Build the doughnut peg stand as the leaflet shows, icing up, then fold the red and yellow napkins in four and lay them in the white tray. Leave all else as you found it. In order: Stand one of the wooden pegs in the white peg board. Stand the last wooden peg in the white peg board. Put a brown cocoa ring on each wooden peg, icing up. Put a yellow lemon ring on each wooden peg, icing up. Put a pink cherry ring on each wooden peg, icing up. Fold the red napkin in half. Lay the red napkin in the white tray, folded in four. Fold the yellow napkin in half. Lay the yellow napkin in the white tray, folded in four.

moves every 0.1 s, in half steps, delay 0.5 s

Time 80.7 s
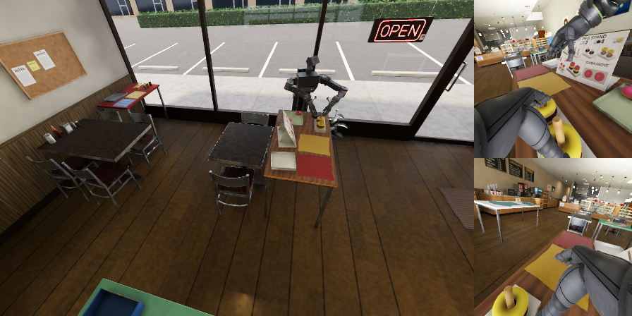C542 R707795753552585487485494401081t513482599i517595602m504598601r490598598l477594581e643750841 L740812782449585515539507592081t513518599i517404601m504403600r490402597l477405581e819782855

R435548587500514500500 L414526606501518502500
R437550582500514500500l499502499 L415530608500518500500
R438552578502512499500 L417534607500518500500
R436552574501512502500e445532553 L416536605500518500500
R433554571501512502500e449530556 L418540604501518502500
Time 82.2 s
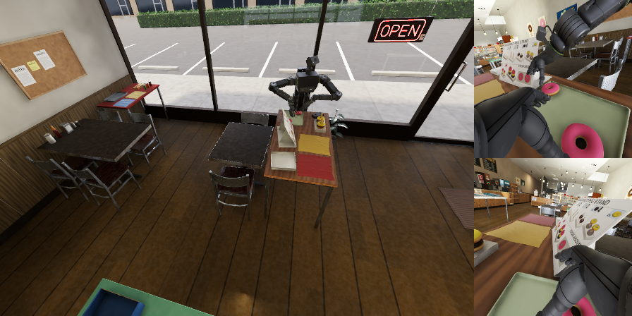C542 R661825797545584471456493410081t513481599i518596601m504598601r490598597l476596580e599762876 L693825839457585531567507574081t513519599i517403601m504402600r490402597l477405581e804795851

R496500501
hold
hold
hold
hold
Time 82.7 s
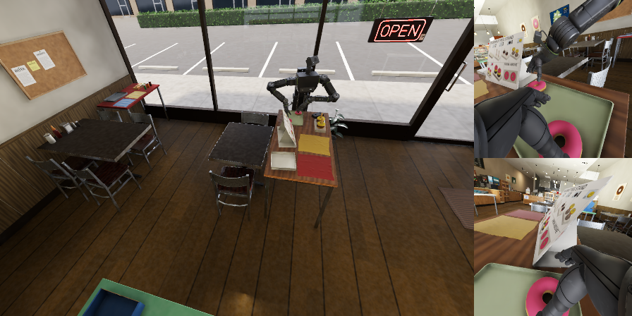C542 R646832800543585468451493413081t513481599i518596601m504598601r490598597l476596580e595766887 L687832846459585534571507570081t513519599i517403601m504402600r490402597l477405581e798801851

L503498501
R504498500 L504498500
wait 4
R501508502 L501512502
R501522502500502500500 L501526502
R500538500 L500542500
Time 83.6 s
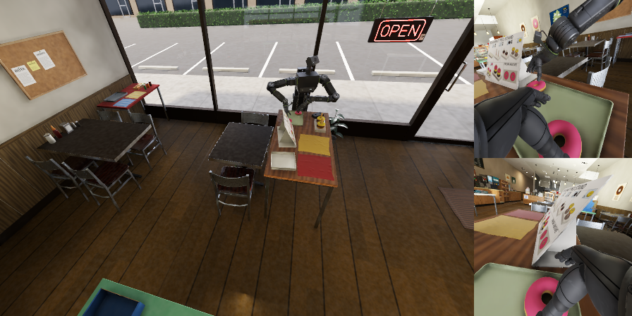C542 R646832800543585468450493413081t513481599i518596601m504598601r490598597l476596580e595766887 L687832846459585534571507570081t513519599i517403601m504402600r490402597l477405581e798801851

R500550500 L500552500501498502500
R500554500e511516474 L500556500
R501554502e511514474 L501554502
R501544502 L501546504
R501534502 L503534503
R501520504 L503520501
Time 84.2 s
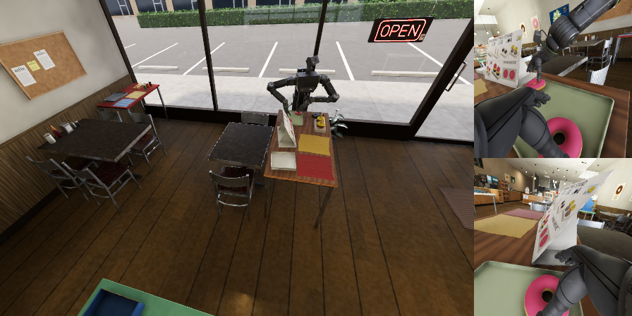C542 R646835800543585468450493414081t513481599i518596601m504598601r490598597l476596580e595767886 L687835846459585534571507570081t513519599i517403601m504402600r490402597l477405581e798802852

hold
hold
Rt500503502i500494503m500497502r500498502l500498502 Lt500497502i500506503m500502502r500502502l500508505
Rt500506503i500489504m500495503r500496503l500496503 Lt500495503i500512505m500504503r500505503l500509506
Rr500495503 Lm500504503r500505503
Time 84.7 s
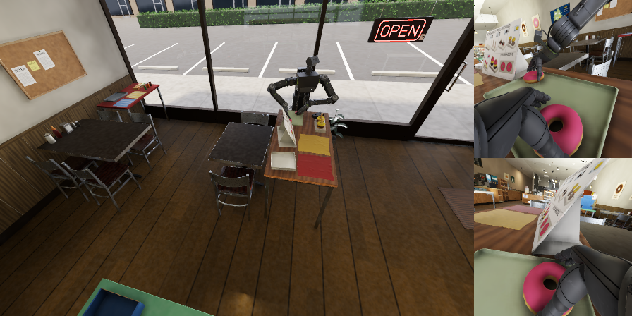C542 R646846800543585468450493414081t513481599i518596601m504598601r490598597l476596580e597770882 L687846846458584534571507571081t513519599i517403601m504402600r490402597l477405581e797808855

Rt500506503m500495503r500494503l500496503 Lt500496502m500505503r500506503l500502502
R503498501t500502501i500503499m500495502r500494502l500496503 Lt500495502i500505500m500505502r500505502
Rt500501500m500495502r500495501l500495503 Lt500499501i500499500m500506502r500505502l500501501
Rm500495501r500495501l501495503 Lt500501500m500505501r500505501l500504502
Rm500495500r500494500 Lt500501499m500504500r500506500l500504502
